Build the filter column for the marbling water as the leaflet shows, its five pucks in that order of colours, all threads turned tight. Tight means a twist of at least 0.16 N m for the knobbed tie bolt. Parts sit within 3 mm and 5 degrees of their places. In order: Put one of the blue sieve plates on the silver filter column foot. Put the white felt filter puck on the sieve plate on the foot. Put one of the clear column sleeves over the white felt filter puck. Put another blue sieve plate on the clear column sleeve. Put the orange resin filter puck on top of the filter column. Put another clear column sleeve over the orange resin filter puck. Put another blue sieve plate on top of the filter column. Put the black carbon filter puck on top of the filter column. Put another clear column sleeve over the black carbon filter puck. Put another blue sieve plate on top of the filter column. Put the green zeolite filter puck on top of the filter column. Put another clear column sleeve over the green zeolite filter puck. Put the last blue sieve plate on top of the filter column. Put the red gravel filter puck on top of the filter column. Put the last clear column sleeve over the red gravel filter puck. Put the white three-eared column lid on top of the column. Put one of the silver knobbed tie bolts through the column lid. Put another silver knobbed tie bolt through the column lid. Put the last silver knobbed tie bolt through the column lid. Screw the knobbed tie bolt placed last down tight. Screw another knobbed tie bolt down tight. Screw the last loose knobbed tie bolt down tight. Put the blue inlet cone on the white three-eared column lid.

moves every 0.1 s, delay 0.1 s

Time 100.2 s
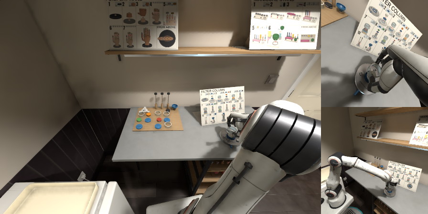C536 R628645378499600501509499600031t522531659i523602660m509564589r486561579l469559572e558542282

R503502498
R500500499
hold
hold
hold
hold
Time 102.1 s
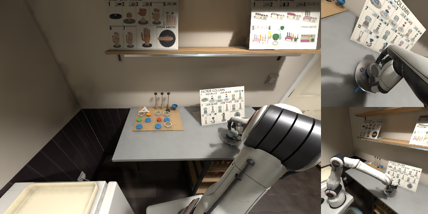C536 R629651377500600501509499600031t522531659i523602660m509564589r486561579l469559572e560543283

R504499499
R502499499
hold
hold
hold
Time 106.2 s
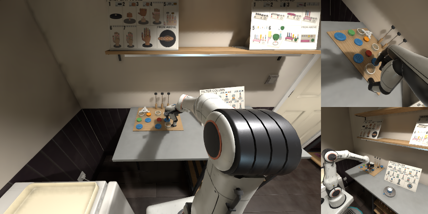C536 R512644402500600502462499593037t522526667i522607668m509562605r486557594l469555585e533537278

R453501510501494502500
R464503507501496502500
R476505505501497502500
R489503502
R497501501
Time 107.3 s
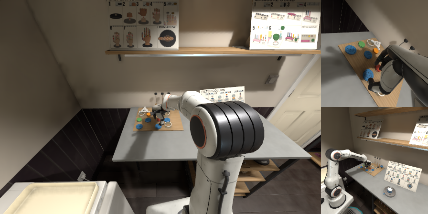C536 R495646406499600502456498590037t522526667i522607668m509562605r486557594l469555585e530539285

R502499499
hold
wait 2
R501503499t500503495i500499498
R501507499t500504499i500497499m500500499r500500499l501501499
R500510498t500501497i500499496m500500501r499500500l501500500
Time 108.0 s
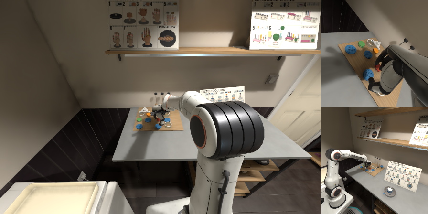C536 R495647406499600502456498590034t522528664i522605666m509562605r486557593l470555585e530539285

R500509498t500501500i500499500m500501500
R500509499t500503499i500497500m500500498r500500498l500500498
R501509499t500499500i500500499m499500500r501500500l500501500
R501509499t500502499i500497498m500500499r500500499l500500499
R501508499t501505499i501495498m500500495r500500496l501501497
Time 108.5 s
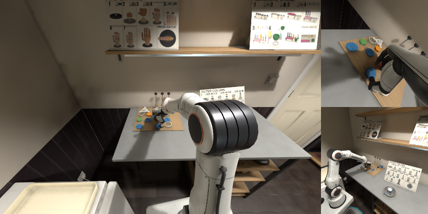C536 R495653406499600502456498590032t521530663i522603664m508562605r486557593l470556584e530540287

R500508499t501507498i501494498m501500495
R500509499t500498500i500503500m500500503r500500502l500500502
R500510499t500498499i500502500m500500503r500500502l500499502
R501509499t500495499i499506500m500500504r500500504l500499503
R501507499t500497498i500503498
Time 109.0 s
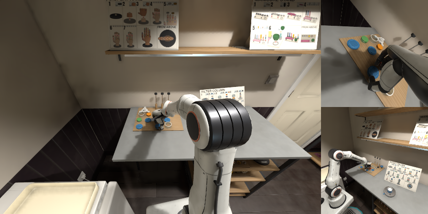C536 R495658406499600502456498590029t522531661i522602663m509562604r486557592l470555583e529541290

R501505499
R500504499
R500502499
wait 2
Rt502505495i501495495
R500499500
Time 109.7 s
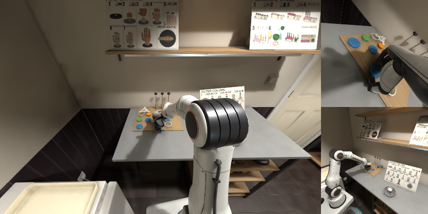C536 R495660406499600502456498590032t522529659i523604661m509562605r486557594l470555584e529541291

Ri501496497
Rt499500503i500498501m500500499r500500499l501500499
Rt498501503i500497501m500500496r500501496l501501497
R501498499t499504500i500496498m500500495r500500496l501500496
R501496499t500505498i501496497m500500495r500500496l500500496
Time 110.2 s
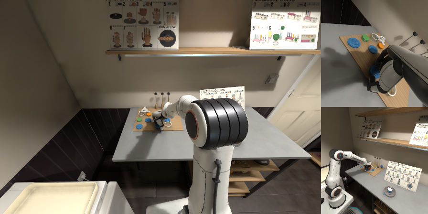C536 R495660406499600502456498590028t522532658i523600658m509562602r486557591l470556582e529541291

R501492499t501506498i501495498m500500495r500500496l500500496
R501486499t501507497i501494498m500500496r500501496
R502482499m500500496r499501496l501501497
R512482497t501508497i501493497m500501497
R525485494i501492497m500501497r499501497l500501498
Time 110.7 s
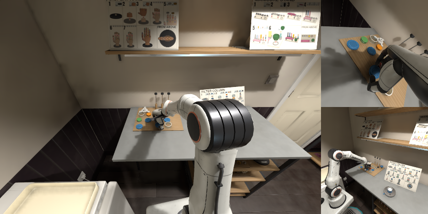C536 R496654406499600502456497590028t523532657i523601657m509562595r486558585l470557577e530540287

R539490491500501500500
R548494489t500510497i501491497m500501497r500501497l500501498
R552497488499501500500
R554498488499501500500i502490497m500501497r500502498l500501498
R553499488499501500500
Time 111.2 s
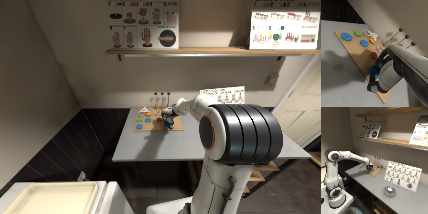C536 R519650401498600503457497590029t523532657i523601657m509564591r486559582l469558574e535538280

R553498488r500502498l500501499
R553498488499501499500
R552498488
R553498488499501499500
R553498489
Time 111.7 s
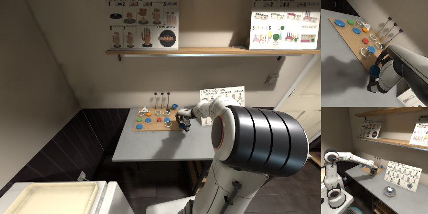C536 R547649394498600503458496591029t523532657i524601657m509564589r486561580l468559573e539537278

R552498489499501499500
R552497489
R552496488499501499500
R552497488
R552497489499501499500
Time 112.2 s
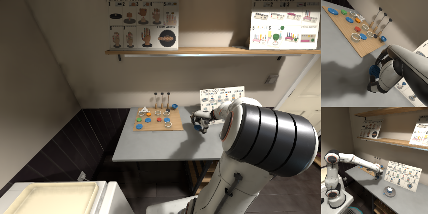C536 R575647388498600503460496591029t523532657i524601657m509564589r486561580l468559573e546539280

R553496489
R552495489499501500500
R552495488
R552496489499501499500
R551496489499502499500
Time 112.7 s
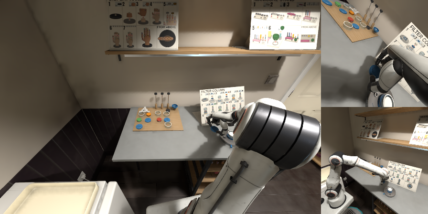C536 R606645382498600503461496592029t523532657i524601657m509564589r486561580l468559573e557542284

R551497489
R547499489
R536503492
R522506495
R510505498
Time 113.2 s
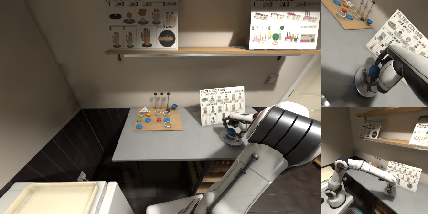C536 R628646377498600503462497593029t523532657i524601657m509564589r486561580l468559573e569548288

R503502499
R500499499
R499499499500501499500
hold
Rt501511496i501491497
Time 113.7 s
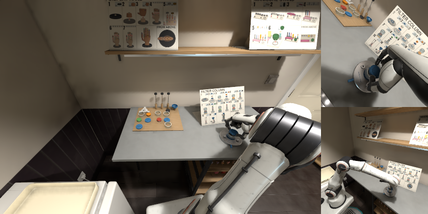C536 R629646377499600502463497593029t523532657i524601657m509564589r486561580l468559573e569548288

hold
hold
R498499500
hold
R498499499
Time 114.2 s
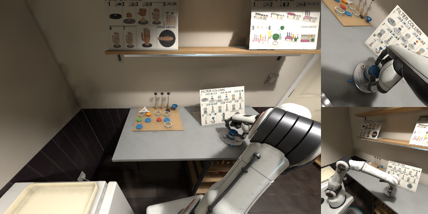C536 R629646377499600502463497593029t523533657i524601657m509564589r486561580l468559573e569548288

hold
hold
hold
R499503500498500501500
R498507500497500502500
R499507500498500502500
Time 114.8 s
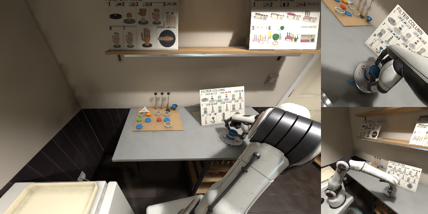C536 R628649377497600500463499593029t523533657i524601657m509564589r486561580l468559573e570549289

R500503499499500501500
hold
R499500499
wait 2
Rt500505499i500495499
R499499499t501500500i500499500
R499498499t500499501i500501502
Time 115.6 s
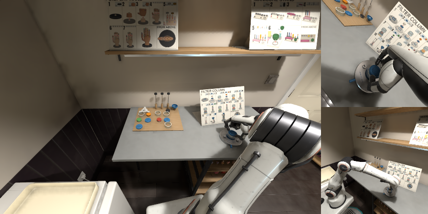C536 R628649377496600499463499593029t523533657i523601657m509564589r486561580l468559573e571549290

Rt497499502i500502504
R499497500t497498504i499503505
R499497500t498498505i499502505
R499494500t499499503
R499490499t499500502
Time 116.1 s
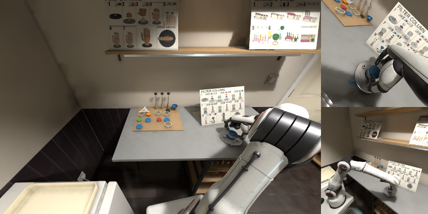C536 R628648377496600499463499593033t521530662i522604664m509564589r486561580l468559573e570549289

R499484499t499499501i500501501m500498506r500499502l501498503
R497482500t501497501m500499508r500497509l501498504
R487485505500503500500m500500508r500499507l501498508
R473491511500506500500m500500508r500499504l500499505
R458497517500508499500m500499507r500500503l500500502
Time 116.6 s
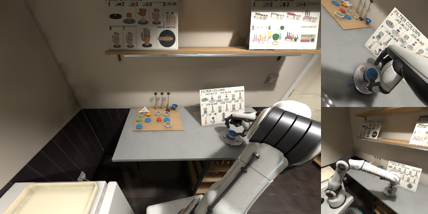C536 R624641378496600499466499594035t521527663i522605665m509563598r486559587l469557579e565546287

R448501521501509499500i499501500m500499505l501500502
R444503522501510499500m500500503r500500503
R442503523501511499500r500500503l501500502
R442503524501511499500l500500502
R442503524501510500500r500499502
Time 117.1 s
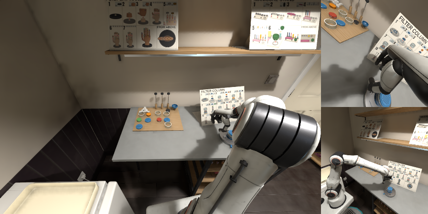C536 R597642390497600500484500599036t521527663i521606665m509562605r486558592l470556582e549540282

R443503523501510500500r500499502l500499502
R444503523502510499500
R446502522502510499500
R448502521501509500500l501500500
R451502520501508500500
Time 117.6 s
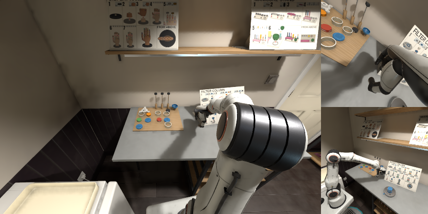C536 R567644403498600500504500600036t521527663i521606665m509562605r486557594l469555585e540538281

R455502519502508500500
R457502518502508500500
R457501517501508500500
R457501517501508500500
R454501519501508500500
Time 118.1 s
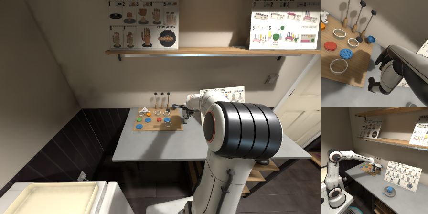C536 R543646414499600501519499598036t521527663i521606665m509562605r486557594l470555584e535539286

R450502521500509500500
R445502523500510500500
R443502524501510500500
R443501524501510500500
R444501523501510500500
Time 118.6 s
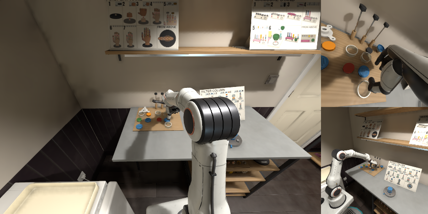C536 R512647427500600501539499592036t521527663i521606665m509562605r486557594l470555584e525545300

R445501523501510500500
R444502523501510500500
R446503523500510500500
R448505522500510500500
R457507518501508500500
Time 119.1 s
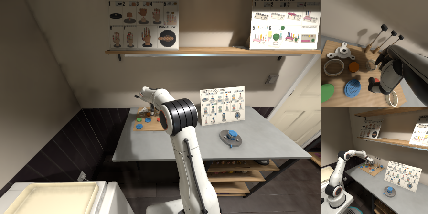C536 R483649440501600500556499583036t521527663i521606665m509562605r486557594l470555584e509561317

R471510512501505500500
R485509506501503501500
R494505503
hold
hold
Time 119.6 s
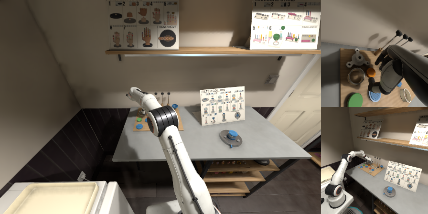C536 R473653444501600501561498579036t521527663i521606665m509562605r486557594l470555584e503569323

R501499499500500500500
hold
hold
R502508499t501503496i501499498
R502516499t501504499i501496499m500500499r500500499l500500499
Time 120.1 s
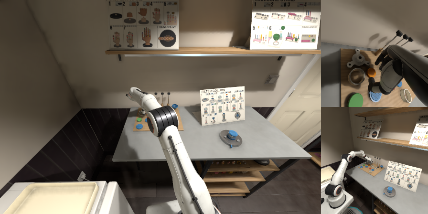C536 R473653444501600501561498579036t521527663i521606665m509562605r486557594l470555584e503569323

R501519499t501501497i501498496m500499500r499500500l500500501
R500513499t500501500i500498499l501500500
R501508498t500506499i500494499m500500496r500500497l500501497
Rt500500501i500499500m499500500r501500500l501500500
R502503499t500503500i500497498m500500498r500500498l500500499
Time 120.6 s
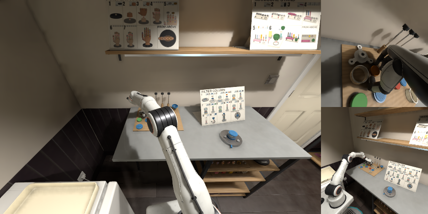C536 R473660444501600501561499579027t522533660i523600662m509562603r486557592l470556583e502571324

R502502500t501506499i501494497m500500496r500500496l500500496
Rt500508498i501493497l501501496
Rt501505498m500500495r500500496l501501496
Rt501500499i500501499m500500496r500501496l501501497
Rt501501499i500500499m500500496r500501496l500501497
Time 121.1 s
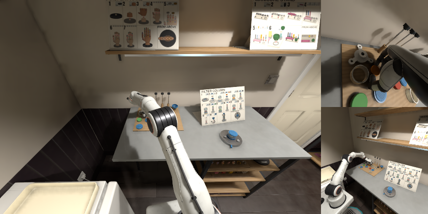C536 R473661444501600501561499579022t522536659i523596659m509562597r486557587l470557578e502571324

R501499499m500500496r500501496l500501497
R501496499t500502498i500498498m500500496r499501496l500501497
R501492499t501507494i501493495m500500496r499501496l500501497
R501485499m500501497r499501497
R503481498t501508497i501492497m500502498r500502498l500501498
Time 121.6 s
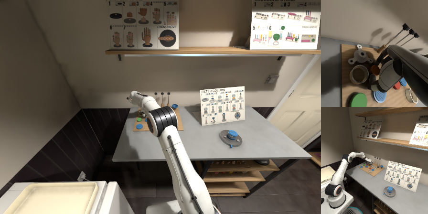C536 R474658444501600501561498579021t523537655i524596656m509562590r486559580l469559573e503570324

R513481494500499500500i501493498
R526484489500498500500m500501499r500502499
R539488484500497501500
R549492479500497501500
R553494477500497500500
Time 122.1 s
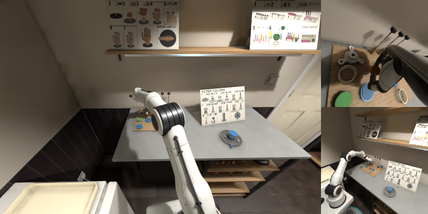C536 R489651437501600502558498582021t523537655i524595656m509564589r486561579l469560572e512557315

R553495477499496500500
R552495478499496500500
R553496477499497500500
R552496477500497499500
R552495477500497499500
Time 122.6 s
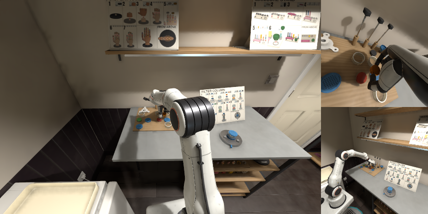C536 R517649425500600502551498586021t523537655i524595656m509564589r486561579l469560572e525545300

R551495478499497500500
R552495478499497500500
R553496477500497500500
R552495477500497499500
R553495477500497499500
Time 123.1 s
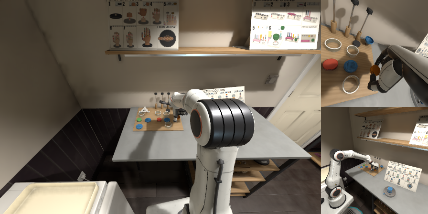C536 R545647413500600502546498589021t523537655i524595656m509564589r486561579l469560572e534540287

R551495478499497499500
R552496477499497499500
R551495477500497500500
R551495477500497499500
R553495477499497499500
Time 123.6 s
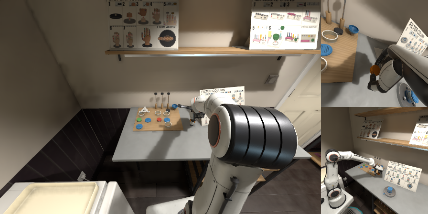C536 R570645403500600502541499591021t523537655i524595656m509564589r486561579l469560572e538537278

R551496478499496499500
R552495478500496499500
R551495477500497499500
R551495477499497500500
R551496477499496500500
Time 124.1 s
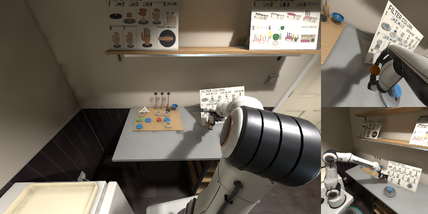C536 R601643389500600501534499594021t523537655i524595656m509564589r486561579l469560572e543538276

R551496478500496499500
R551498478500497499500
R548500479499497499500
R536504484499497499500
R523506489
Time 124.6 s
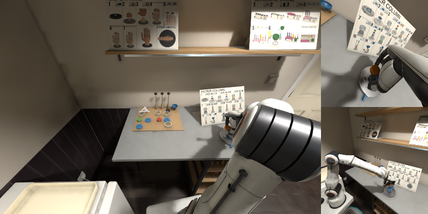C536 R626642379500600501527499596021t523537655i524595656m509564589r486561579l469560572e552540279

R512505494500499499500
R504501497
hold
hold
R499500500
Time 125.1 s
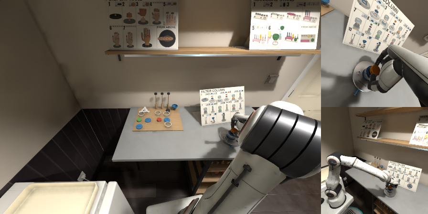C536 R629644377501600502526498597021t523537655i524595656m509564589r486561579l469560572e554540279

hold
hold
hold
R499504499
R499508499
R499507500
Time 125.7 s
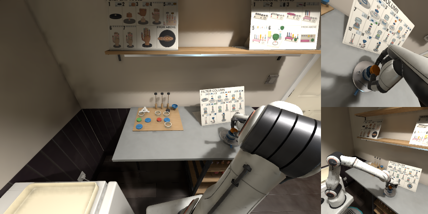C536 R629646377501600501526499597021t523537655i524595656m509564589r486561579l469560572e555540280

R500503500
hold
hold
hold
R499498500t500504499i501496499
Rt500501500i500499500
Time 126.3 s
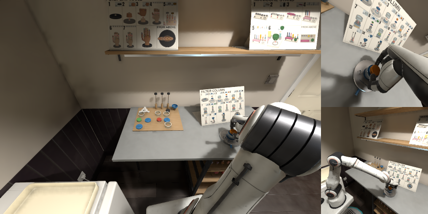C536 R629647377501600501526498597022t523537655i524596657m509564589r486561579l469560572e555541280

R499497500t500499500i500501500
R499497499t500498500i500502500
R499494499t500498500i500502500
R500490499500500501500t500497500i500502500
R500484500t497493507i498508507m500498506r500498505l501498505
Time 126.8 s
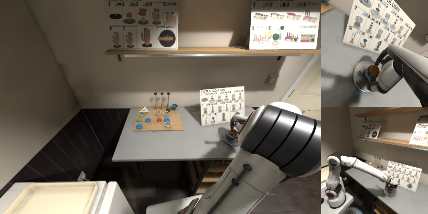C536 R629644377500600502526498597027t523533656i524599657m509564589r486561579l469559572e554540280

R497483500500499500500t496492511i498506510m500499508
R486486505500496500500t497493510m500500508r500496506l501497508
R473491512500493500500i499503505m500500509r500498507l500499505
R458496519500490500500t501499502m500499507r500499506l500500504
R448501524500488500500m500499506r500501505l501500502
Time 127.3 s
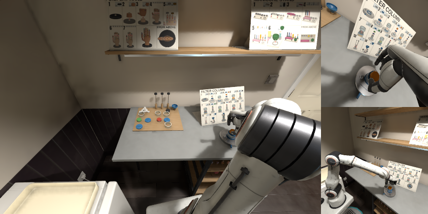C536 R615639384500600502514498599039t520525668i521608669m509562603r486557590l469557581e550539278

R442503527500488500500t501500500r500500503l501500502
R444503526500488500500r500500503l500500502
R444503527500487501500l500499502
R443504528500487501500
R444504529501488501500
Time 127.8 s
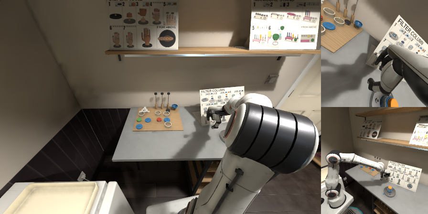C536 R588641397501600500493500600039t521525668i521608669m509562605r486557594l469556584e546539282

R445503530501488501500
R445503531501487501500
R444504531501487502500
R445503532501487502500
R447503533501487501500
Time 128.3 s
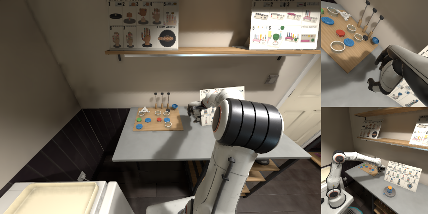C536 R558643414500600500469500595039t521525668i521608669m509562605r486557594l469555584e544542292

R447503534501487501500
R447503534501488501500
R448503534502488502500
R449504534502488502500
R451506534501488501500
